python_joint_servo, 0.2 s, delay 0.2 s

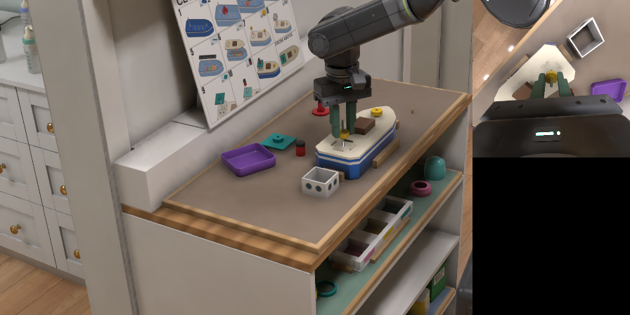R joints 7 22 95 0 63 -143, 466 -112 111, 0 0 -100, 69 72 0, 23. Torso joints 366. Base. Camera -49 1303 857, 43 -77 -47, -89 -44 -8
arm.servo_j([0.114, 0.389, 1.654, 0.001, 1.097, -2.491])
arm.gripper.move(0.023)
torso.move(0.366)
base.move(0.000, 0.000, 0.000)

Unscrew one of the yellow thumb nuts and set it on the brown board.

arm.servo_j([0.113, 0.334, 1.575, 0.002, 1.231, -2.062])
arm.gripper.move(0.000)
